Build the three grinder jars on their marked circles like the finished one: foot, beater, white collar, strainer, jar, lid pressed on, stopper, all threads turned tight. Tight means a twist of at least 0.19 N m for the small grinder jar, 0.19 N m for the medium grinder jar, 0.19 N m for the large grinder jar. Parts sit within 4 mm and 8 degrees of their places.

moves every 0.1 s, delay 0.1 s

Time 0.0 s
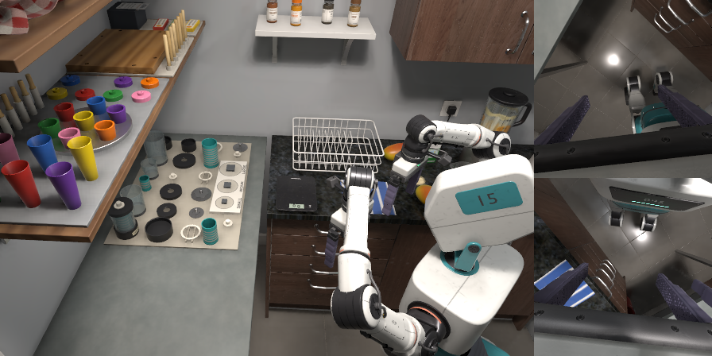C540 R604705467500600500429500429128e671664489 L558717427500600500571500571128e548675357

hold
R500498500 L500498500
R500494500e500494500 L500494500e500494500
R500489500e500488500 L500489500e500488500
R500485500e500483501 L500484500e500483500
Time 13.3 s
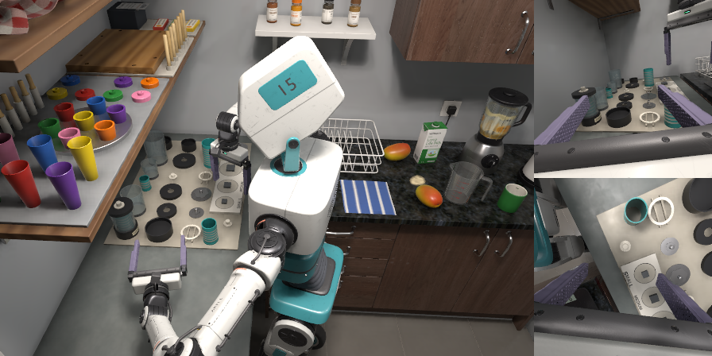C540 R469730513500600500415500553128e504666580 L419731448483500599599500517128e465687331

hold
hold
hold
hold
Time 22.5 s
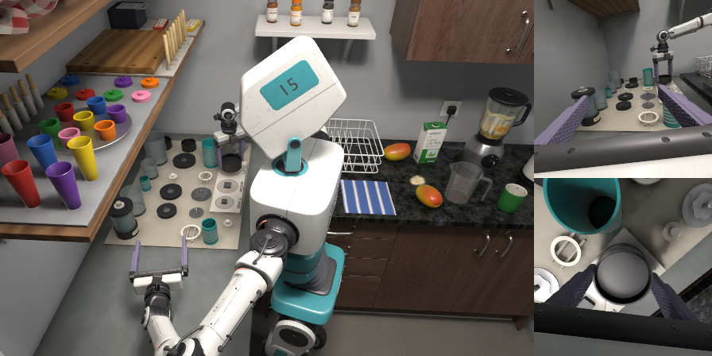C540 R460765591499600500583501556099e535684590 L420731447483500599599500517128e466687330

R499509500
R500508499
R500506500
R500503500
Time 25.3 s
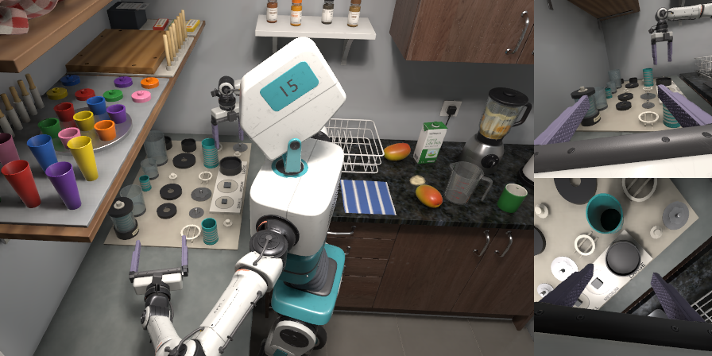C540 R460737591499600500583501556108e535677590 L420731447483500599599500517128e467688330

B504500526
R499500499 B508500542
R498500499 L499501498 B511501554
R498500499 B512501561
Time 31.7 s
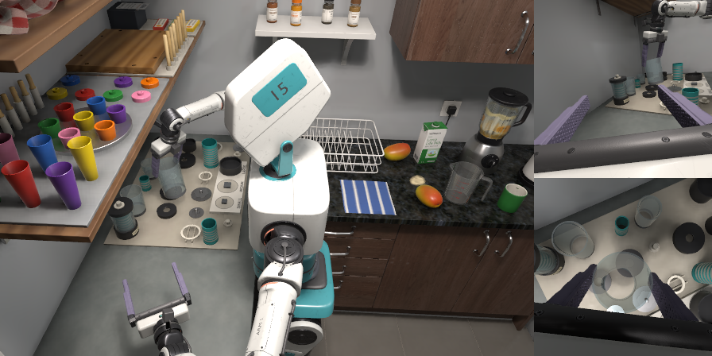C540 R402734539473594520558499581097e475675579 L419731416456500590590500544128e497688317

R497506450502502503500e467494473
R497508451503502504500e466495468
R496508451503502505500
R496509453503502504500
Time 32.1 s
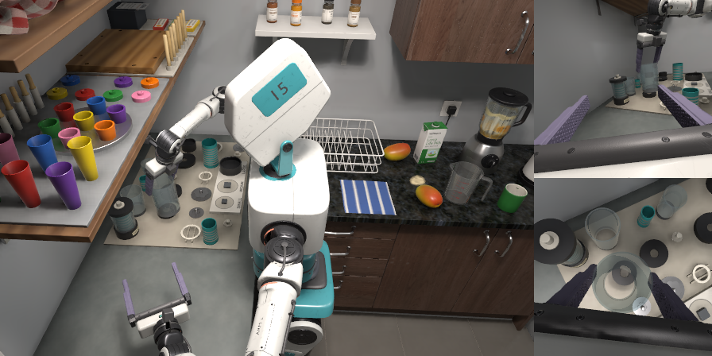C540 R401738516468591525561499579097e460672567 L419731416456500590590500544128e497688317

R497510457503502504500
R498512466502502504500
R498512477501501503500
R499512489501500501500
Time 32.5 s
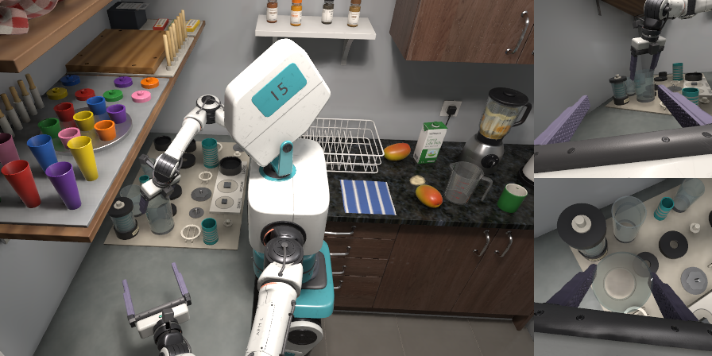C540 R400743499464588530563500577097e448673551 L419731416456500590590500544128e497688317

R500511497
R500508500
R500506500
hold
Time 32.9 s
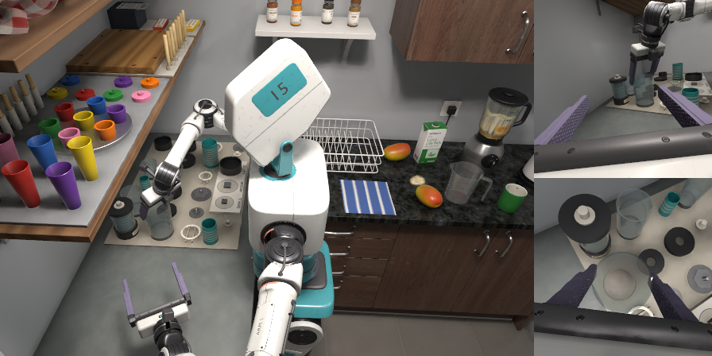C540 R400747497463588531563499577097e446675547 L419731416456500590590500544128e497688317

hold
R500501500500500500510
R500501500500500500509
R500500500
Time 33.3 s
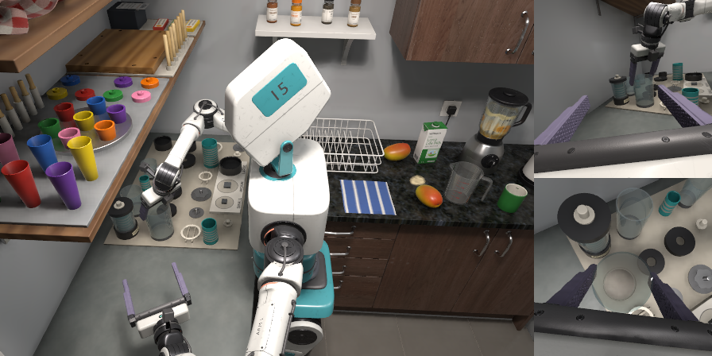C540 R400747497463588531563499577100e446675547 L419731416456500590590500544128e497688317

hold
hold
hold
hold
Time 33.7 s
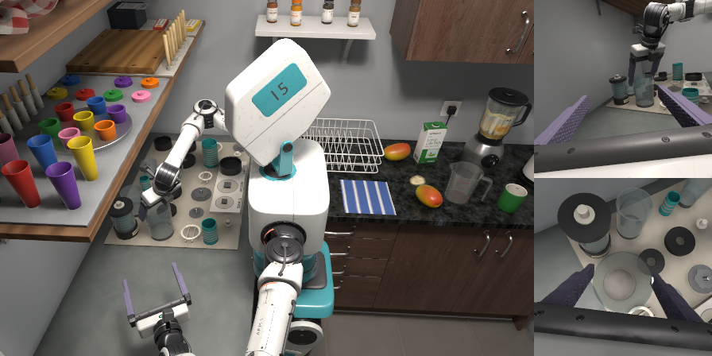C540 R400747497463588531563499577106e446676547 L419731416456500590590500544128e497688317

hold
R500486500
R500472501
R499466507
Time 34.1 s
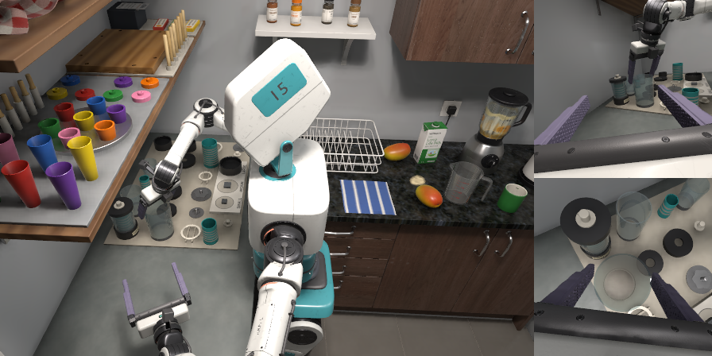C540 R400743497463588531563499577106e446674548 L419731416456500590590500544128e497688317

R497466516501500501496
R494475530501500502500e516486521
R492486544502500502500
R491495551502500502500
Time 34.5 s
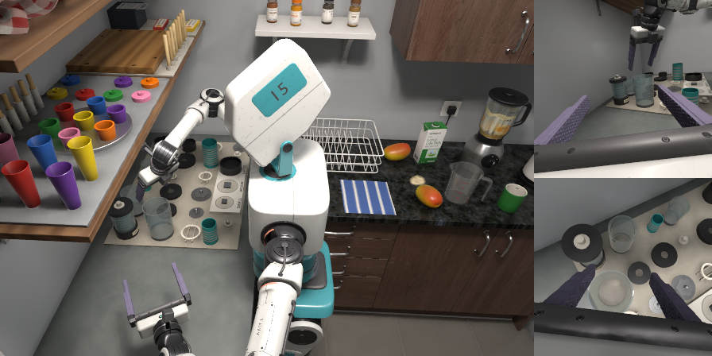C540 R398731507461587532563500577102e451668554 L419731416456500590590500544128e497688317

R491501551502500502500
R491504551502500502500
R490506551502500503500
R490508551503501503500
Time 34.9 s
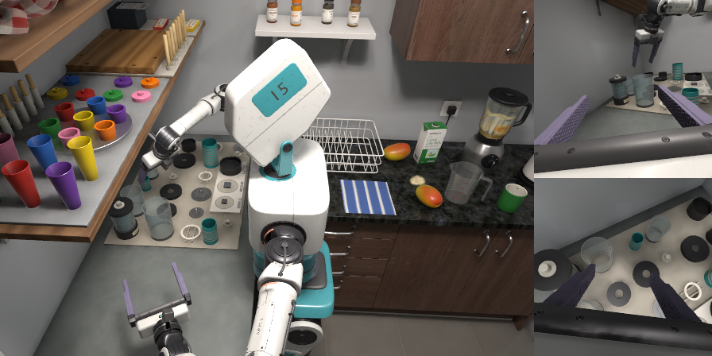C540 R393731530459585534563500578102e462670568 L419731416456500590590500544128e497688317

R491509550503501503500e524506520
R491510550502500503500
R490510550502500503500
R491512550502500502500
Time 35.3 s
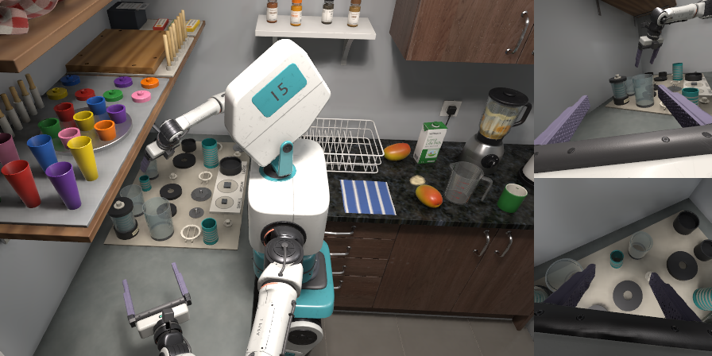C540 R389735553455582537563500577102e473674578 L419731416456500590590500544128e497688317

R491512549503500502500
R491512549503500503500
R490512549502500503500e515507508
R491513550502500503500e512505506
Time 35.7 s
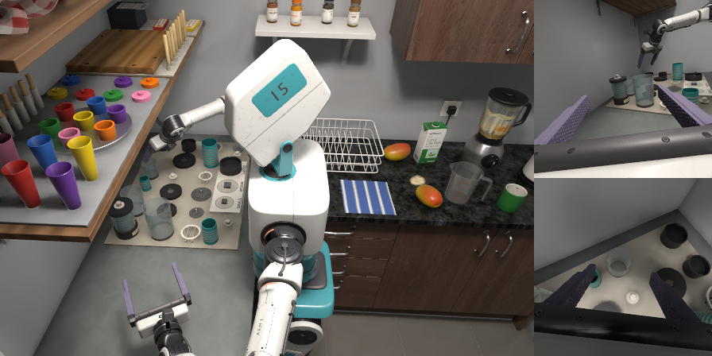C540 R384741575453579539563499577102e481679583 L419731416456500590590500544128e497688317

R491513549502500503500e511505505
R491513549502500503500e506506503
R491513549502500503500
R491513549502500503500
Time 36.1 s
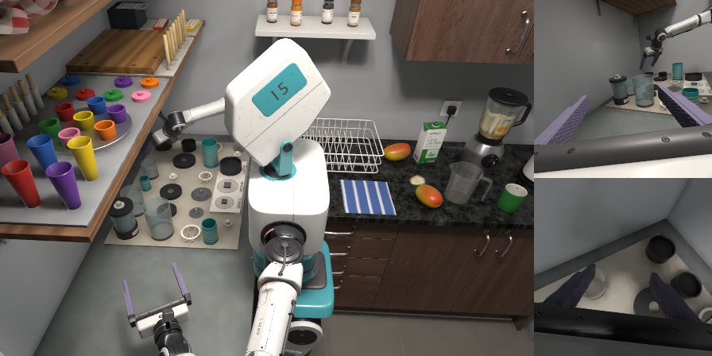C540 R379747597450576541563500577102e485681585 L419731416456500590590500544128e497688317

R491513549502500503500
R490513548502500503500
R490514547502500503500
R490515545502500503500
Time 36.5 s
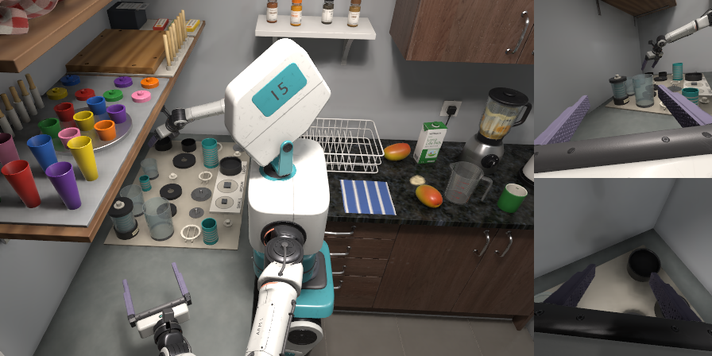C540 R375753619447573544563500577102e484685585 L419731416456500590590500544128e497688317

R491515543502500502500
R492514534502500502500
R494512524
R496507511
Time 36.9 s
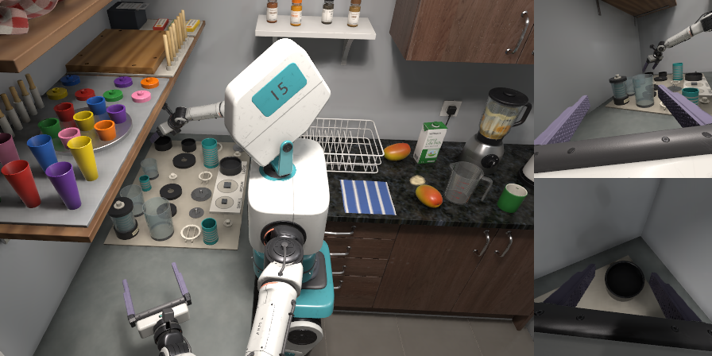C540 R372759637445570545563500577102e477690581 L419731416456500590590500544128e497688317

hold
R499500500
R500500500
R500502499
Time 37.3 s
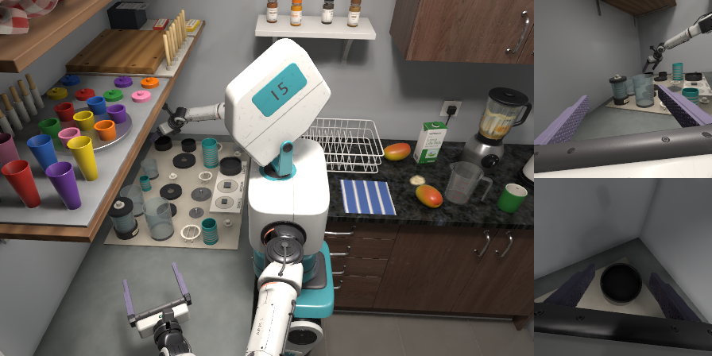C540 R371760639444569546563500577102e475692580 L419731416456500590590500544128e497688317

R500508500500499501500
R500516500500498501500
R500519500500498500500
R500518500
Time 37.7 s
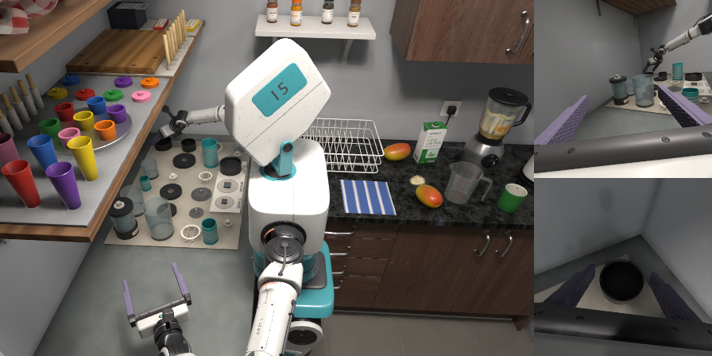C540 R371765639443569544562500579102e475694579 L419731416456500590590500544128e497688317

R500514500
R500510500500501500478
R499505500
R500502500500502500500
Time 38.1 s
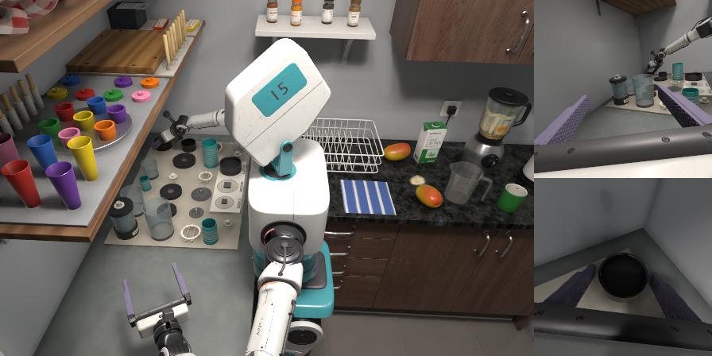C540 R371771639443569545562500579102e473697577 L419731416456500590590500544128e497688317

hold
hold
hold
hold
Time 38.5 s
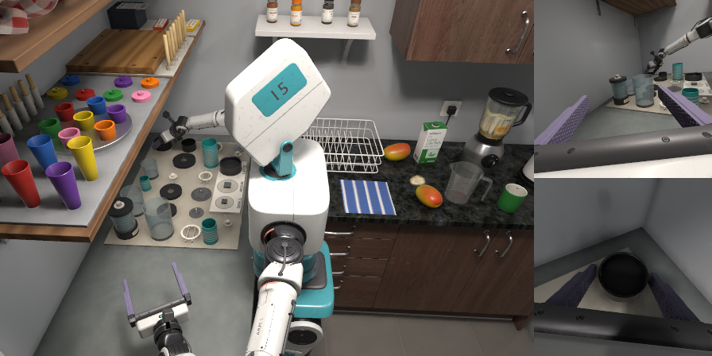C540 R371771639444569545563500578087e472697577 L419731416456500590590500544128e497688317

hold
hold
R501486498500498500500e507486506
R502472494500496501500e516479514
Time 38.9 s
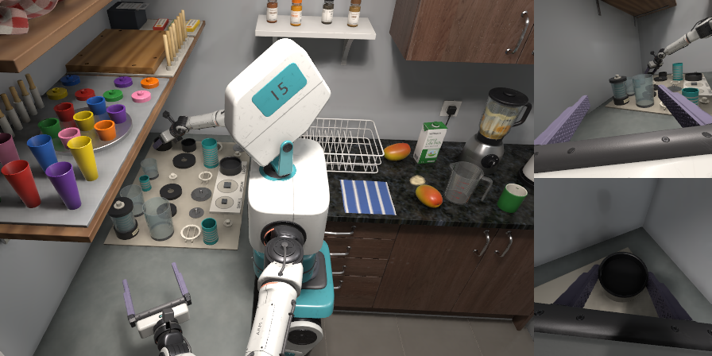C540 R371771638444569545563500578085e472697577 L419731416456500590590500544128e497688317

R508464483499491502500
R513464471499486503500
R517469463498484504500
R518475458497482504500
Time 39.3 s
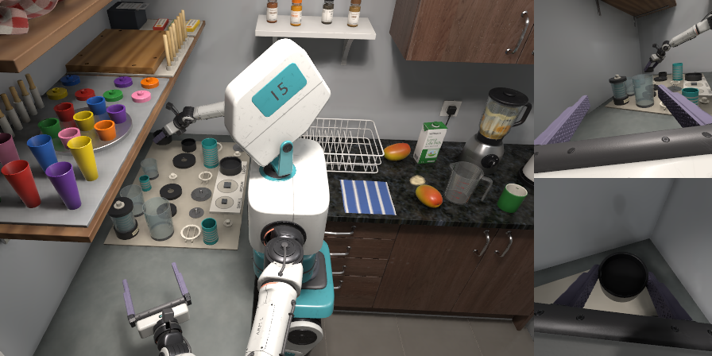C540 R376755630435567535550503587085e486688586 L419731416456500590590500544128e497688317

R518479456497482504500
R519483456497482504500
R520485456497482504500
R520487455497482504500
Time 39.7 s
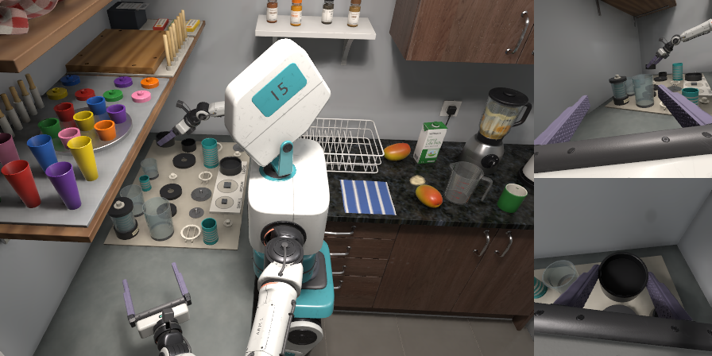C540 R384747611424564514525509596085e506686591 L419731416456500590590500544128e497688317

R520488455497481503500
R521490455497481503500
R522490455496482503500
R522491455496482503500
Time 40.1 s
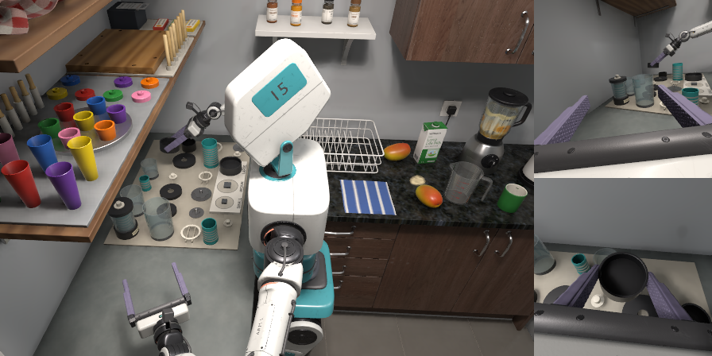C540 R394742591421560490497514599085e519686591 L419731416456500590590500544128e497688317

R522491455496482502500e519507497 Le500500501
R523492456496482502500
R523491456495482502500
R523492455495482502500
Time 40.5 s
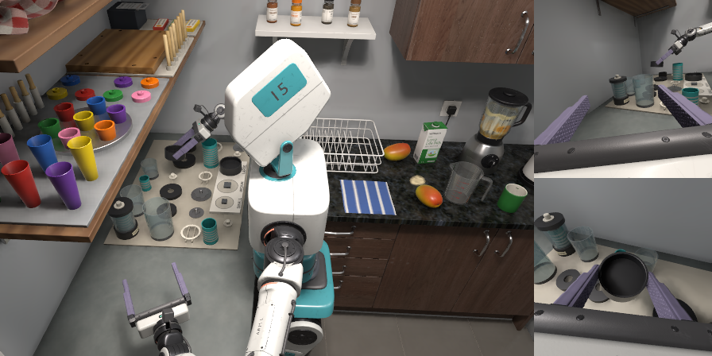C540 R405738572425556466471519594085e529688590 L419731416456500590590500544128e497688317

R523493455496482501500
R524493456496482501500
R524494457495482501500
R524496459495483501500e501505499
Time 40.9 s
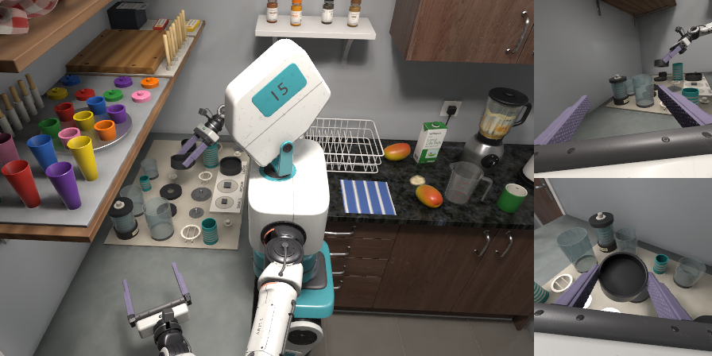C540 R415735552436552443447524581085e533690590 L419731416456500590590500544128e497688317

R520499466496486500500e499504500
R515501475497489500500e496501501
R509502487498494500500e497502500
R502500496499498500500
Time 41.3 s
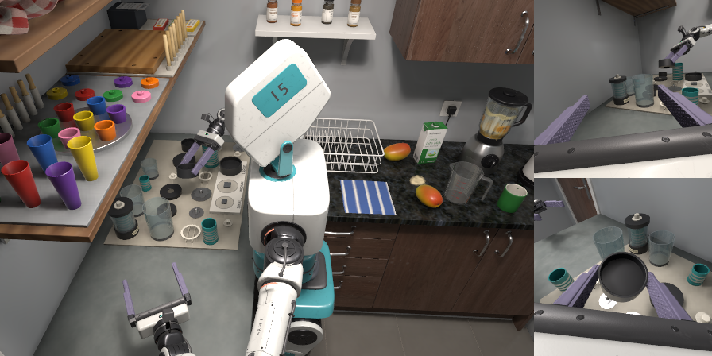C540 R424735539449548429432527568085e532691590 L419731416456500590590500544128e497688317

R500500500
hold
hold
hold
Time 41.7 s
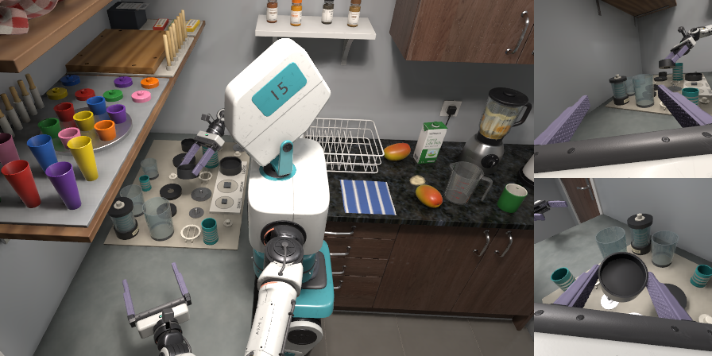C540 R424735538450548428431528567085e532691590 L419731416456500590590500544128e497688317

B499500495
B496500482
B492500465
R502499501 L501499501 B489501450
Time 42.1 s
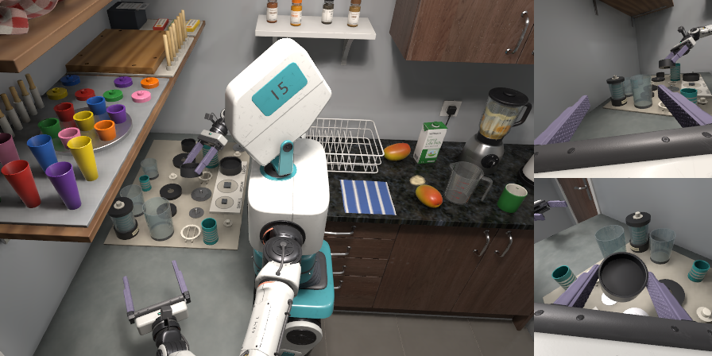C540 R428735542447548430434528570085e536691589 L418731420459500591591500541128e494688318

B487501442
R501500500 L500500501 B487501442
B488500450
B491500463
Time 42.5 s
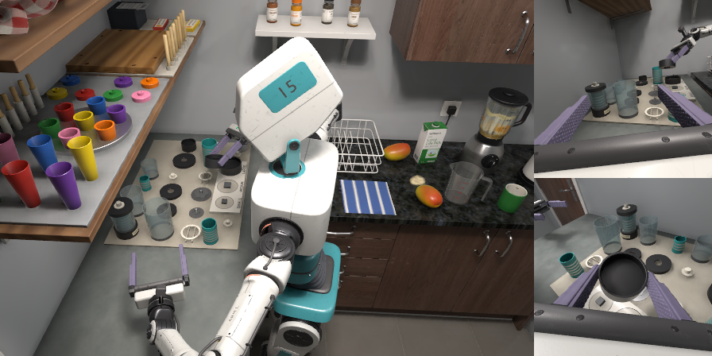C540 R451735557435548441447528580085e564691585 L420731439475500597597500525128e477688325

B496500481
L499500498
R497500499
hold
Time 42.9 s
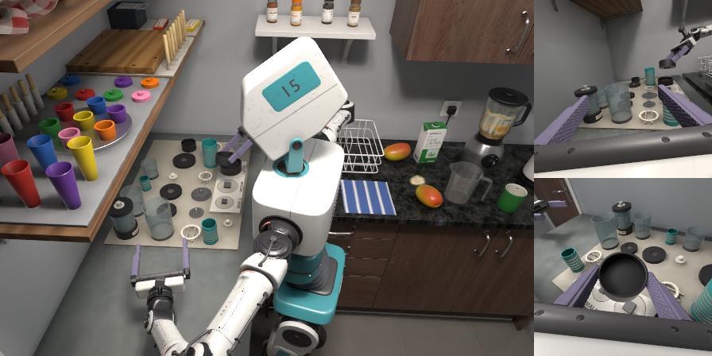C540 R458735561433548444451528583085e576691582 L421731444480500598598500520128e471688328

hold
R500501500501500500500
R501510498504498499500
R501521496509497498500
